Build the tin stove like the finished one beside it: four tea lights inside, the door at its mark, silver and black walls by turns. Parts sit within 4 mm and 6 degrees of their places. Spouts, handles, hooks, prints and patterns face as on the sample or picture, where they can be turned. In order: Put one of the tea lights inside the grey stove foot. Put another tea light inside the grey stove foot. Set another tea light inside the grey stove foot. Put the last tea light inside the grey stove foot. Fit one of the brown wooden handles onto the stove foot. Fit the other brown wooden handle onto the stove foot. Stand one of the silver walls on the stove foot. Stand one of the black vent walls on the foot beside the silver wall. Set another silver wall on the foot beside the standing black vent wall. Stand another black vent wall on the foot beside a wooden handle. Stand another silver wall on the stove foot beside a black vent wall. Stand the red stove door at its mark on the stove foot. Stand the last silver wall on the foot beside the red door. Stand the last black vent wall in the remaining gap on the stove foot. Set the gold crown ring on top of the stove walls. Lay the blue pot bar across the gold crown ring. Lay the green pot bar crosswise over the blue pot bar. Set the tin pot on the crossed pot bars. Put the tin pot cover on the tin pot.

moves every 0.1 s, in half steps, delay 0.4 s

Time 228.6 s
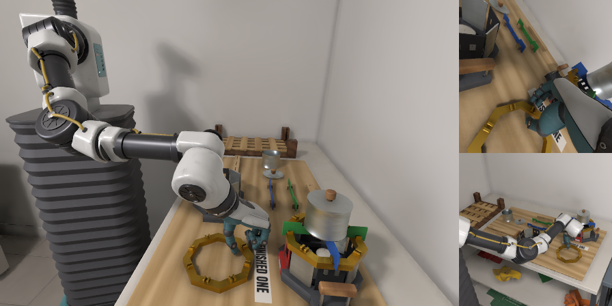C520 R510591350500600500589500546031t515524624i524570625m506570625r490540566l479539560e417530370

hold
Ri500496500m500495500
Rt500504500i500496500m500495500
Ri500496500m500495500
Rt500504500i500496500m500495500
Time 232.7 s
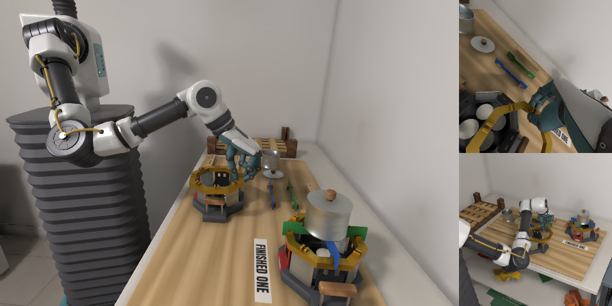C520 R509565389493600500600507503008t515534624i524557625m507557625r489542556l478542550e413544382

hold
hold
R498496503
hold
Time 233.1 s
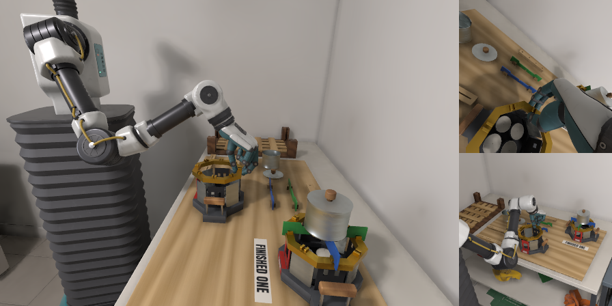C520 R509567399491600501599509492008t515534624i524557625m507557625r489542556l478542550e416550396

hold
R500502503498498499500
R502506504500496497500
R502510504500496497500
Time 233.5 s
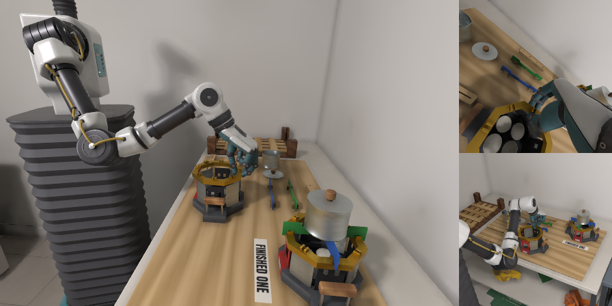C520 R509568399491600501599509492008t515534624i524557625m507557625r489542556l478542550e416550396

R499510502
R499512502
R499510502
hold
